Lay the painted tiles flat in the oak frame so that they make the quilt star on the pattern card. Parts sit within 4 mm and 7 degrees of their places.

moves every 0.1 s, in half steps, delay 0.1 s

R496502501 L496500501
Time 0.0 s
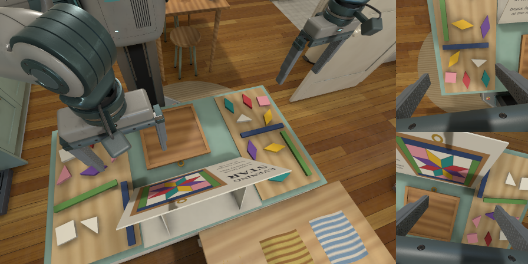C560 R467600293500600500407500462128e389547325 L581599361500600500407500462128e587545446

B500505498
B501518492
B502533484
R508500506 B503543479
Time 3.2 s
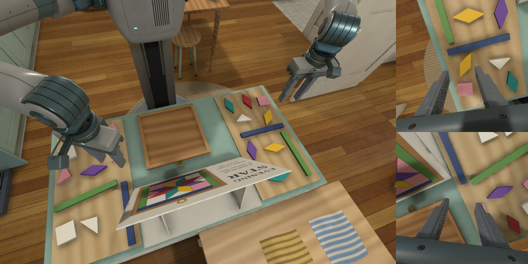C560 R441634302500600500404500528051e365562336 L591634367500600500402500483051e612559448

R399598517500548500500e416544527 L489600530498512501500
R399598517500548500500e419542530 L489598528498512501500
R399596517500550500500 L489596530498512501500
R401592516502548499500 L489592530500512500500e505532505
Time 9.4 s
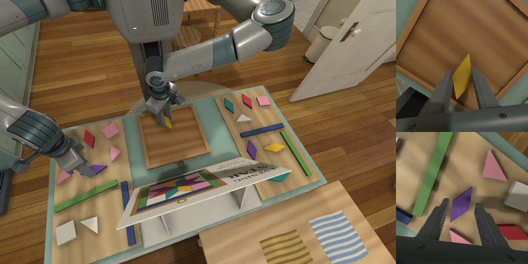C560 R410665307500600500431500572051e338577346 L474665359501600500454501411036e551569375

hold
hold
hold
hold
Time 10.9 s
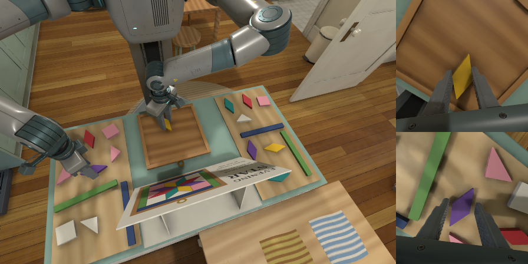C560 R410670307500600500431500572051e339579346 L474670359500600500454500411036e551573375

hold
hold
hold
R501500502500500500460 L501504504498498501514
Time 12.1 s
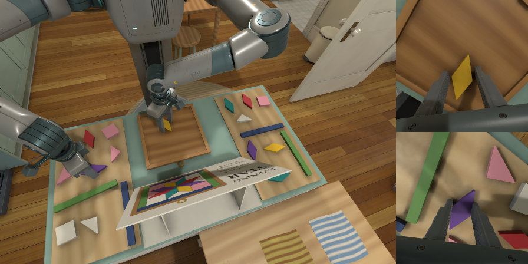C560 R410672307500600500431500572036e339580346 L474672359500600500454500411050e551574375

R517440516498504501500 L522440513500510500500e527450517
R533432531500508500500 L543432522500520500500e543444528
R556440547500514500500 L571444535500530500500e567450542
R572458559501516502500 L590460544500538500500
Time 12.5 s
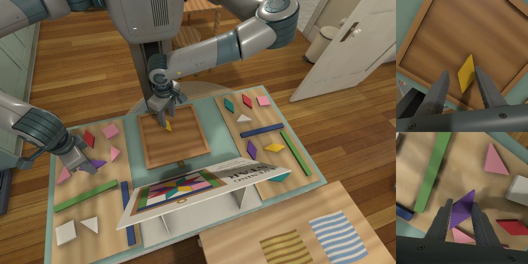C560 R413663309500600500433501574036e339577346 L477663360500600500449500414050e554568377

R582476565501518502500 L603480551500544500500
R585490568500520500500 L607492552500548500500
R585498568500520500500e562492469 L608500554500548500500
R585500570502520499500e568488469 L608502554502548499500
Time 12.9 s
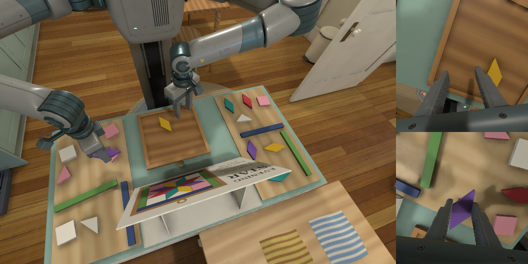C560 R426659319500600500441500581036e345574342 L494659367499600499430499429050e569564386

R585500570502520499500 L607500552501548498500e593494583
R585500570500520500500 L608502554501548498500e588494588
R585500570499518498500 L609500552499548498500e586494595
R585502570499518498500 L608502554500548500500e586496605
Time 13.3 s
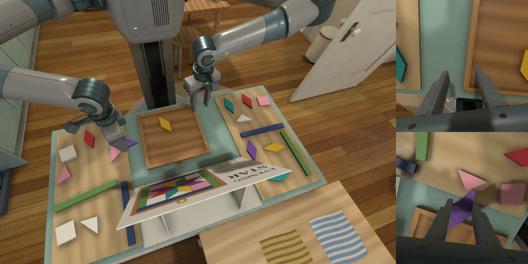C560 R440659329499600500451500587036e356572337 L511659375500600500413500450050e585564399

R585502570499518498500 L608502554500548500500
R585504570500520500500 L606504555502548499500
R585514570500520500500 L607512552501546498500
R582528567502520499500 L603524551501546498500
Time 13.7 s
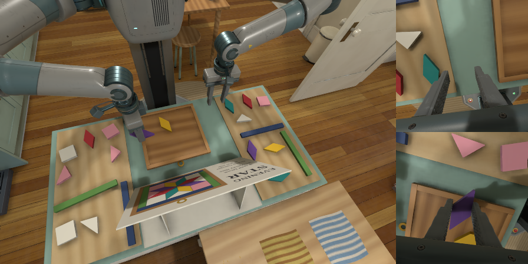C560 R454659340500600499460500592036e370572333 L529659383499600500403499475050e599564417

R569538558502516499500 L590532544499540498500
R556540545501514498500 L570534537499532498500e538518579
R533530531499508498500 L544524524499520498500
hold
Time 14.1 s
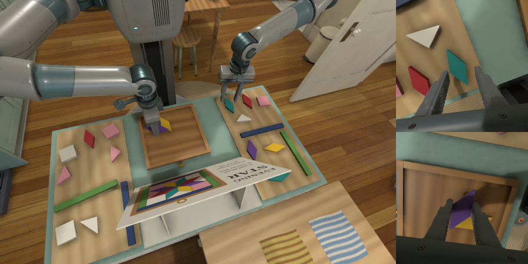C560 R465664349500600500469500595036e384576330 L543664390499600500400499497050e609568434

hold
R499504502 L498502501
hold
hold
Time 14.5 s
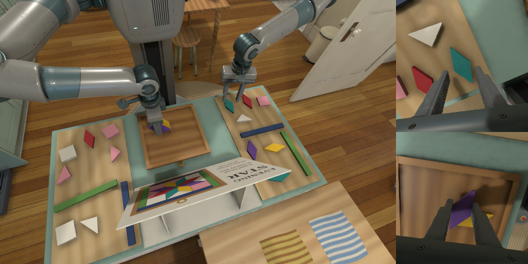C560 R466666350500600500470500595036e387577329 L545664391500600500400500499050e610568436

hold
hold
L494500500
hold
hold
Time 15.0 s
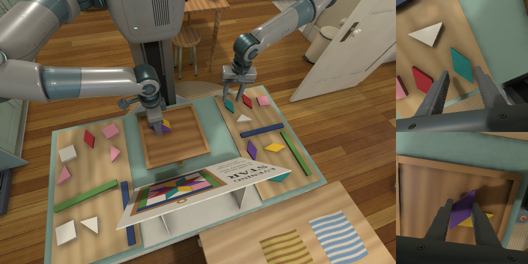C560 R467666350500600500469500595036e387578329 L545664391500600500400500499050e610568436

hold
hold
R498512499495500512500 L499520502
R498522499494500522500 L499538502
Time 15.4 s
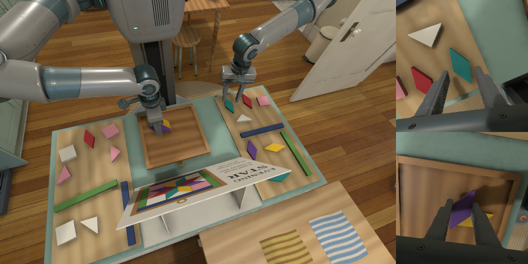C560 R467666350500600500469500595036e387578329 L544664390500600500400500499050e610568436

R500528500494500522500 L499548502
R501526504 L500542500
R499520504 L500528500
R497516505498500501500 L498516501500500500500
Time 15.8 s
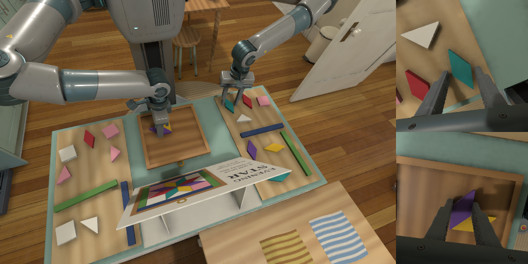C560 R467670350489599497469499595036e396578329 L545671390500600500400500499050e609572434

hold
hold
hold
hold
hold
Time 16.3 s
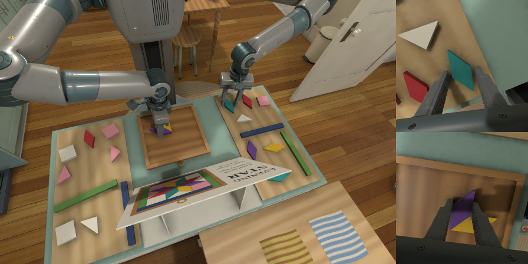C560 R467671350490599496470500595036e396579329 L544672390500600500400500499050e609573434

R497506503501500502514 L496500501500500500460
L496500501500500500460
L498500501500500500464
hold
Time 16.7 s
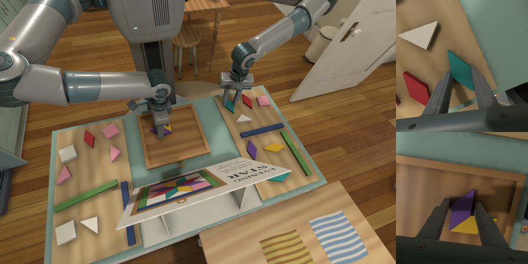C560 R467671350489599497470500595050e397579329 L544672390500600500400500499036e609573434

R499488502501500498500 L499490502
R501470502502500493500 L499470502
R489450499503504489500 L487450497500504500500
R465438495502512491500 L468434488500508500500e483452476
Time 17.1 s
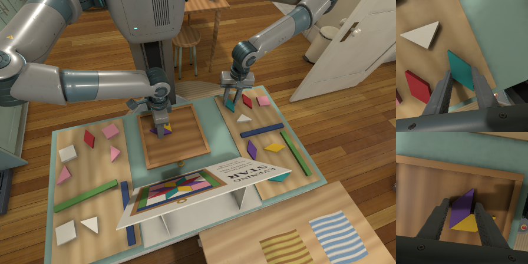C560 R467669350491600497470500595050e396579329 L545670390500600500400500499036e610572434

R437442490500524494500e417458508 L440436477500512500500
R409456485499536496500e392464512 L416448465499518498500
R392474481499544496500e377478519 L402468458502522499500
R383488482499548496500e366490526 L394484454500524500500
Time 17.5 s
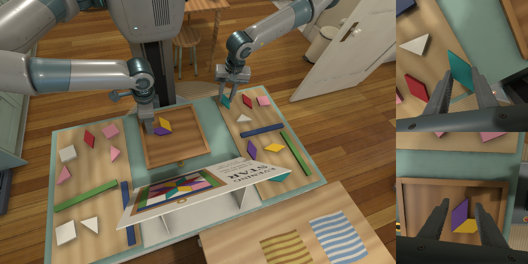C560 R457660348495600498483501599050e383573330 L535660386500600500400500506036e606565428

R381496482499548496500e364498532 L393494454500524500500
R381500482499548496500e364502541 L391500455498524501500
R381502482499548498500e365504546 L391502457500524500500
R381502480499548498500e367506554 L391502455501524502500
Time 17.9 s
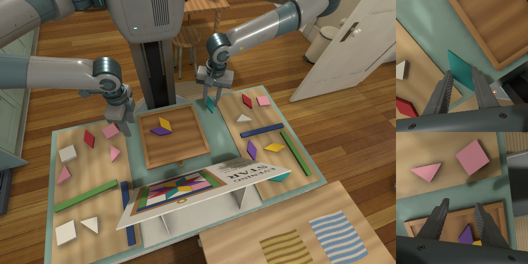C560 R439659345497600499510502600050e362572335 L518659379500600500402500520036e594562409

R381502480499548498500e370506562 L393500454501524502500
R381502482499548498500 L393500454499524502500
R381508482499548498500 L393508454498524501500
R383516482499548498500 L393522456498524501500
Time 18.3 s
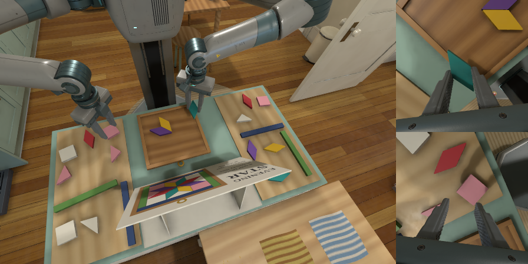C560 R419659342499600499536501593050e340573345 L501659372500600501406500533036e579562394

R392526483501544498500 L402534458498522501500
R411532486501536498500 L418542466498518501500
R438528492500526500500 L444538478499514502500
R468518496 L470524489
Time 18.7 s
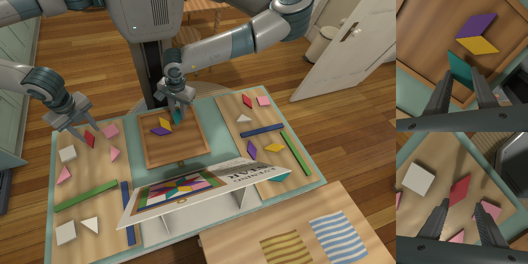C560 R402663339501600500557499582050e323577358 L485664365501600501410500544036e564566382

R487508499
L500504500
hold
hold
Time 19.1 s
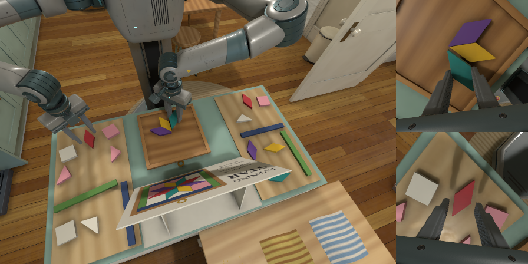C560 R400664339500600500560500580050e320579361 L483666364499600500411499546036e561569380

hold
hold
R503500503
R505500503 L503502503
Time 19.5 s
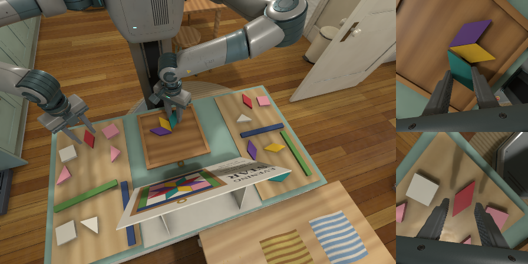C560 R399664339500600500560500580050e320579361 L483666364500600500411499546036e561569380

hold
L503502503
hold
hold
R501520504 L503514503
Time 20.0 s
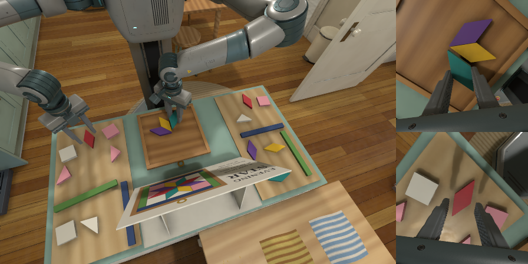C560 R400664339500600500560500580050e320579361 L483666364500600500411499546036e561569380

R501536504 L503528503499500498500
R501546504e508510492 L501534502e497516495
R502540501 L498532501e492514494
R502528501 L496522501e490508494
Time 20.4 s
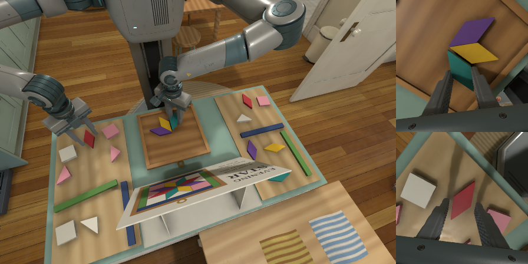C560 R400669339500600500560500580050e321580360 L483670364500600500411500546036e560571379

R502516501 L497516503
L499508502
hold
hold
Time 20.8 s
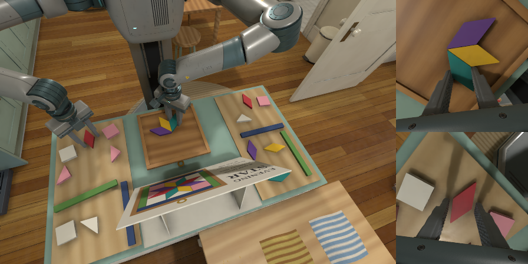C560 R400672339500600500560500580050e321581359 L483672364500600500411500546036e559572379

hold
R501500502500500500460 L501502502500500500514
R501500502500500500460
R501500502500500500460
R501500502500500500490
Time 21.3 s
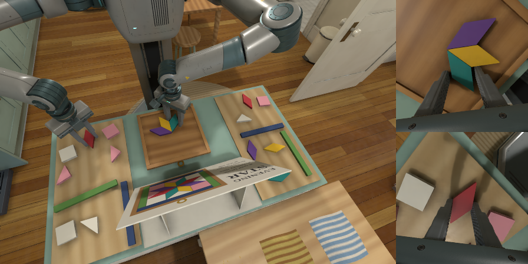C560 R400672339500600500560500580036e321581360 L482672364500600500411500546050e559572378

R501490504500500500490 L503490503
R501470504500500500490 L503470503
R509450504500506500500 L516450500
R526434503500514500500 L542434493500504500500
R547436504500526500500 L575438486500506500500
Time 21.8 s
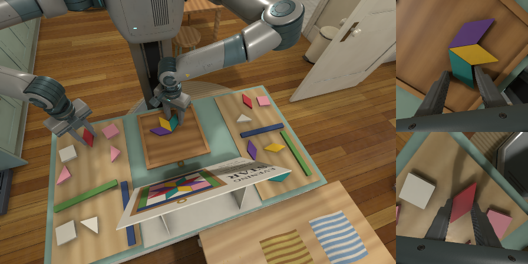C560 R400670339500600500560500580036e321580360 L483670364500600500411500546050e560570379

R567448503500536500500e553466457 L609450475500510500500
R582468503500544500500e567474443 L630470469500512500500e594476572
R586484504500548500500e577480440 L639486461500514500500e590488573
R588494503500550500500 L639494456500516500500e580496568
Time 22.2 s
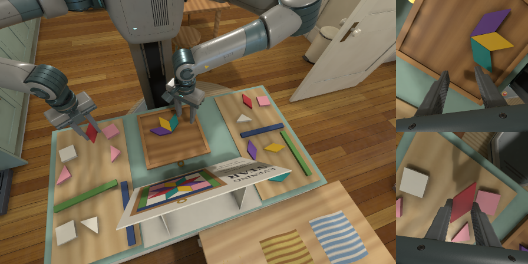C560 R409660339500600500573500568036e327575354 L497660360500600500413500550050e572564388

R586500506500548500500 L638500453500516500500e571504564
R586502504500548500500 L637500447500516500500
R588500503500548500500 L638500442500514500500
R588500503499550498500 L635502439499514498500
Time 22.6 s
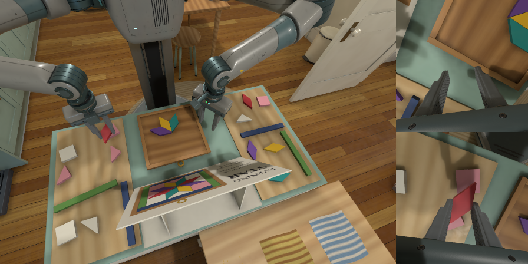C560 R423659339500600500589500546036e340574345 L519659352500600500418499558050e585564398

R588500503499550498500 L634502435499514498500
R588502505499550498500 L628500430498516499500e520512521
R588502505500550500500 L625500425498516499500e508514506
R588500503500550500500 L623500419498516499500e499514496
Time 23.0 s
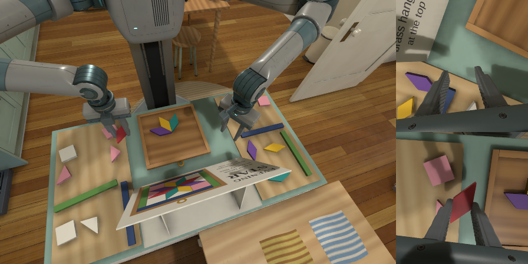C560 R435659339500600500597500523036e354574338 L538659342500600501422499563050e591567405

R588500503500548500500 L620502416499514498500e490522484
R586500504499548498500 L617500413499514498500e478522471
R586502504499548498500 L612500408498514499500e468528459
R584508504499548498500 L608506407498514499500e456536445
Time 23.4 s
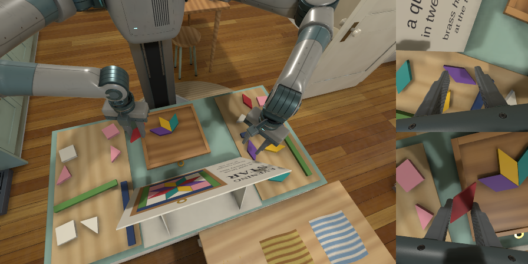C560 R451659339500600501600500492036e368574333 L560659327499600501429499570050e591570404

R582518503500548500500 L601514405498514499500e440546431
R578530504498544501500 L592526409498514499500e425552423
R565538503498538501500 L576532422497512497500
R549536504498528499500 L554530440497508497500
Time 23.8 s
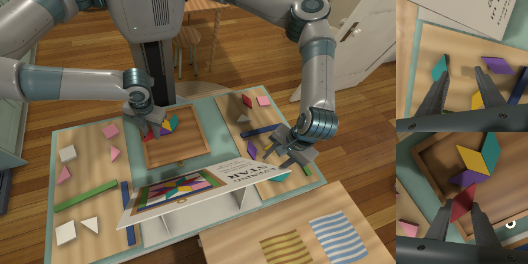C560 R464661339500600501594500466036e382576330 L577660312499600501435498576050e583576395

R528524503499516498500 L530520465
hold
hold
hold
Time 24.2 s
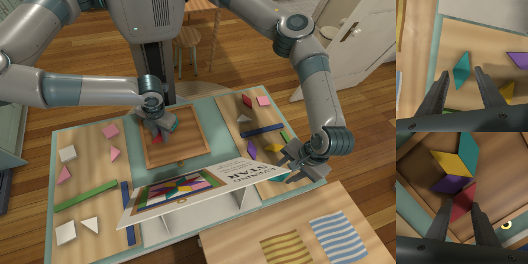C560 R471665339500600500589500454036e389579329 L585664304499600500437499578050e574582388

hold
hold
hold
R496502501 L495500503
L493498504
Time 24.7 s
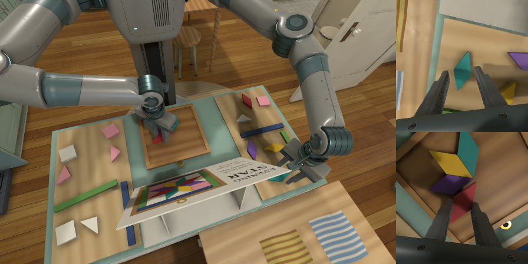C560 R471665339500600500589500454036e389579329 L585664303500600500437500578050e574582387

R496502501
hold
hold
R498516501 L499520502500502500500
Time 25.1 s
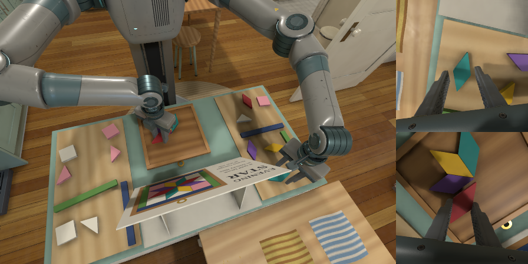C560 R471665339500600500589500454036e388579329 L584664303500600500437500578050e574582388

R496530501 L499538502
R497536503 L499548502
R497532505e504512499 L499542502
R498522507 L499528502
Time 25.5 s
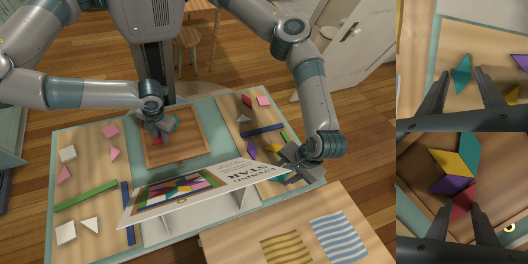C560 R470669339500600500589500454036e388581329 L584669303500600500438500578050e573585387

R497514505 L499516502
R497508505
hold
hold
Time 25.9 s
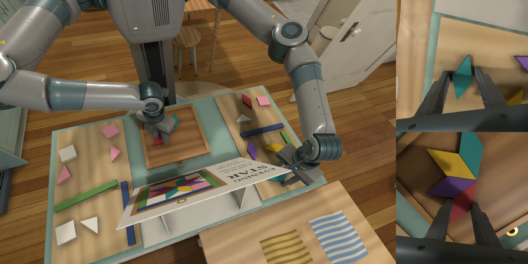C560 R470672340500600500589500454036e389582329 L584672303500600500438500578050e573587387

hold
R499502502500502500530 L497500505500500500460
L497500505500500500460
L497500505500500500464
L499500502
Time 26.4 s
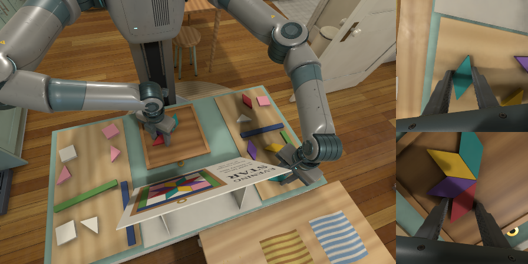C560 R470672340500600500589500454066e389582329 L584672303500600500438500578036e573588387

R500490500 L499488502
R500470500 L499470502
R492450492 L496448516
R479436477500504500500 L491432542
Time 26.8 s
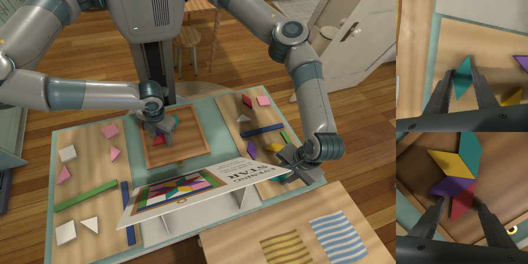C560 R470669340500600500589500454066e389581329 L584670303500600500438500578036e573587387

R461440456500510500500 L482434571500498500500e576434567
R448452437500514500500 L470448597501494502500e587436584
R438470423500518500500 L456468613502490501500e579442587
R432484415500518500500 L438484616502484501500
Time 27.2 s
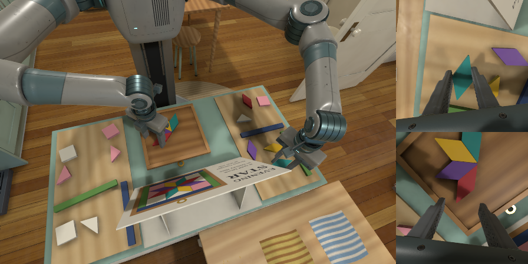C560 R464660333500600500586500449066e382576330 L582660313501600499437501577036e584577396

R428494409500520500500 L420494612502478501500
R426500408500520500500e443498511 L403498601502472501500
R426502408498520501500e449498512 L389500588502466501500
R426502408498520501500e456494512 L377500572502462501500
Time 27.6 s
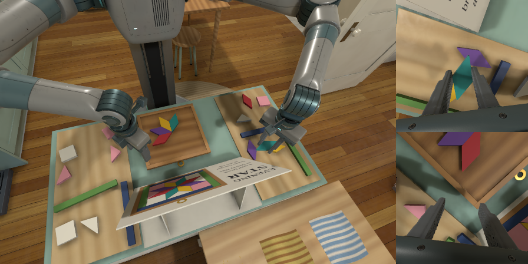C560 R453659318501600501580500440066e371575332 L569659331501600499428501569036e595570409

R426502408498520501500e463504510 L370504557501458502500
R425500406498520501500e467506509 L366502542501454502500
R425500406498522501500e473506507 L363502530501454502500
R426502408498522501500e479506506 L361502521501452502500
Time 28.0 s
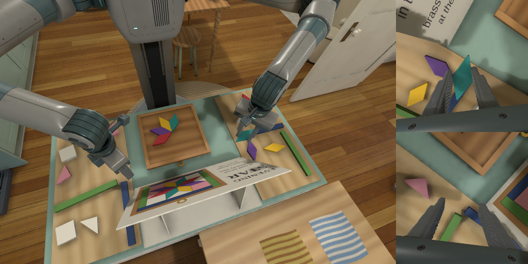C560 R441659303500600500573500432066e364575334 L549659340501600499414501550036e594567409

R426502408498520501500e485506504 L359502513501452502500
R426502410500520500500e490506503 L359500507501452502500
R426500410498520501500 L359500500501452502500
R426500408498520501500 L360502496501452502500
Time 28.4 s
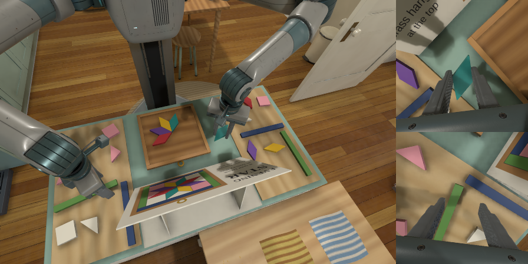C560 R431659290500600501566500425066e360576335 L530659342501600500404501529036e586564399

R428500408498520501500 L363502489501452502500e409496425
R428500409498520501500 L361502485501452502500e404492428
R428504409498520501500 L362506481498452501500e396496428
R428514409498520501500 L362518479498452501500e393508431
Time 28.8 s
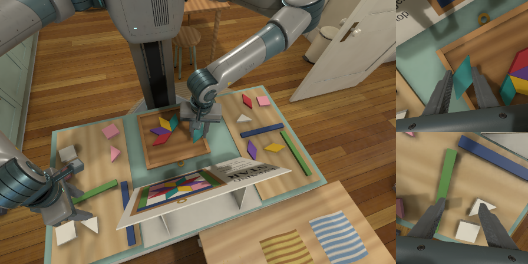C560 R417659273501600501555500417066e360578335 L505659340500600501400500499036e572564388

R432524415498520501500 L372530478498454501500
R444532428498516501500 L392538481501460502500
R459530449499512502500 L422538486499470502500
R478520471 L455526493
